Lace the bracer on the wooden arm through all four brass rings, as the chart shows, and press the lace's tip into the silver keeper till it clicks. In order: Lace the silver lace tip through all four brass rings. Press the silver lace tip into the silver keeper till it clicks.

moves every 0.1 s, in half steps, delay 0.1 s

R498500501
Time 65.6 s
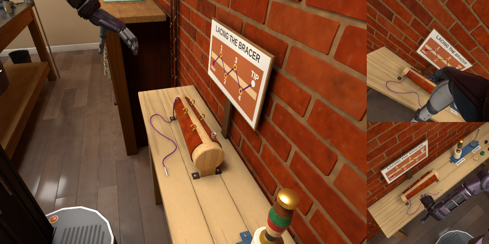C537 R454560419500600500599500512081t513490603i518589604m503590605r489590602l476588586e434488353

B502501506
B508504521
B515508539
B519511548
B518510546
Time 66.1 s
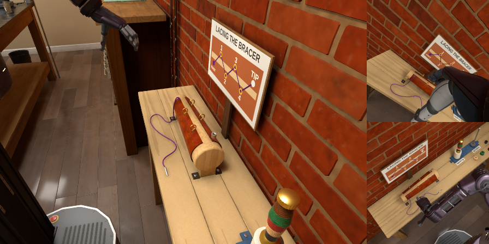C537 R454560428500600501598500520081t513490603i518589604m503590605r489590602l476588586e438488360

B512507532
hold
hold
hold
hold
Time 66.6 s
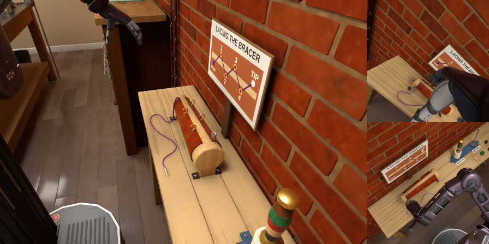C537 R454560439500600500596500527081t513490603i518589604m503590605r489590602l476588586e443488371

hold
hold
hold
hold
hold
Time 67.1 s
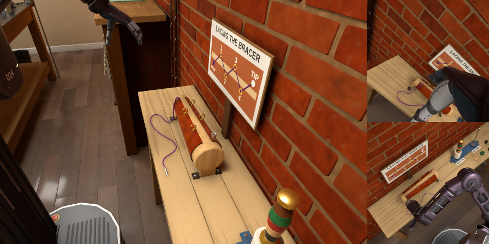C537 R454560439500600500596500527081t513490603i518589604m503590605r489590602l476588586e443488371

R504500498
R517502490
R541504475503498501500e530518460
R565512455505498502500e548534432
R587522435507498501500e560550409
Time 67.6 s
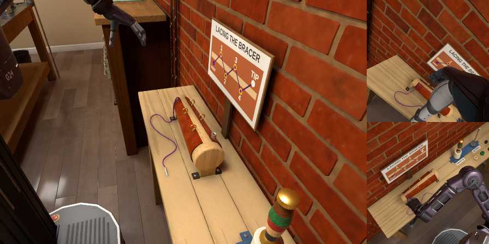C537 R459561436500600501596500527081t513490603i518589604m503590605r489590602l476588586e446489368

R599538414506498499500e561564391
R602552395e554576377
R595568380e543586371
R583580368497502499500e527590369
R565584367496504500500e510588377
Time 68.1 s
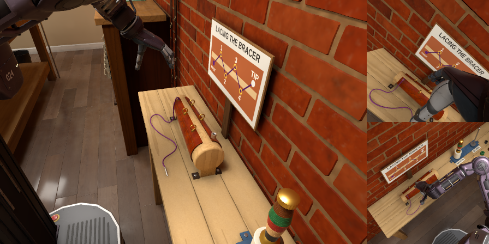C537 R483572412499600505596499529081t513490603i518589604m503590605r489590602l476588586e459505342

R545582376493504499500e496578390
R527568395e488564411
R513552422495502498500e486546436
R505532454496502500500e490528458
R501514482
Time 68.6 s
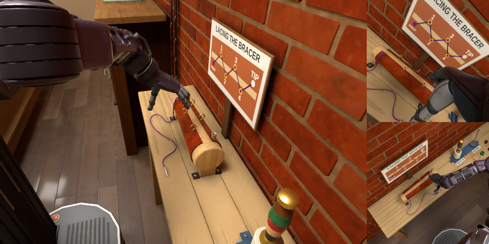C537 R492589387500600501596500526081t513490603i518589604m503590605r489590602l476588586e459522317

hold
hold
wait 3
R496498502
R495498504
hold
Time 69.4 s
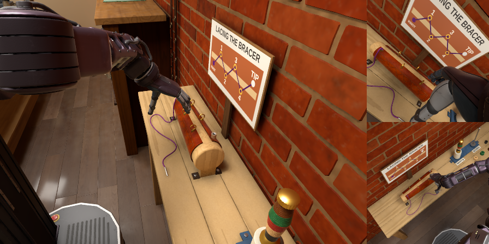C537 R492590385500600500597500526081t513490603i518589604m503590605r489590602l476588586e458524316

hold
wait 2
Ri499500500m500494500r500499500
Ri498500500m500472495r500483501l501493503
Ri496500500m501453477r501456489l503469505
Ri496500500m502455463r502446464l506449489
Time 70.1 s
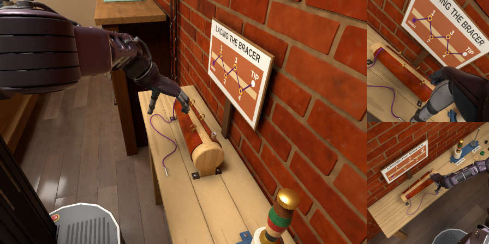C537 R492590386500600500597500526079t513490603i516589604m503573604r489581603l477584588e458524316

Rm502474466r502462455l505453465
Rr501486464l503475460
Rm500498492l501494475
Rm500499495r500500496l500501491
R497502499t500505501i500495501m500500496r500500498l501500497
